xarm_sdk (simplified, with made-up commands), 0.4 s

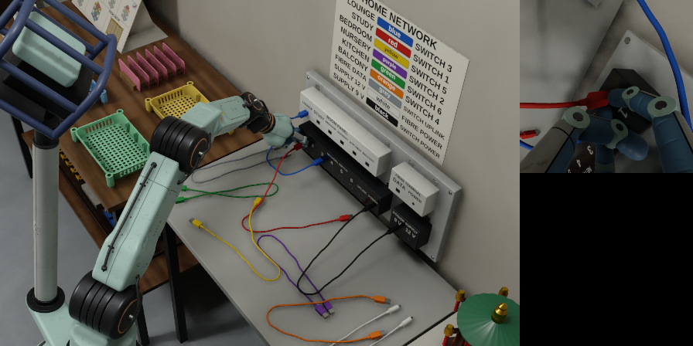R 673 262 114, 68 -8 -73, 73 -1 68, 20, tips 0 28 102, 8 6 145, -15 6 147. Base. Camera -269 -919 1465, 40 59 -70, 83 -56 1
arm.set_servo_cartesian([673.5, 261.9, 114.3, 137.1, 2.8, 86.5])
arm.set_gripper_position(121)
arm.move_thumb(0.0, 28.2, 101.8)
arm.move_index(8.4, 5.8, 144.7)
arm.move_middle(-14.9, 5.8, 147.3)
base.move(0.0, 0.0, 0.0)

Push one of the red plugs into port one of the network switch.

arm.set_servo_cartesian([677.1, 260.4, 113.0, 137.2, 2.6, 86.4])
arm.set_gripper_position(240)
arm.move_thumb(0.0, 28.1, 102.4)
arm.move_index(20.5, 21.7, 148.3)
arm.move_middle(-15.8, 21.5, 146.4)
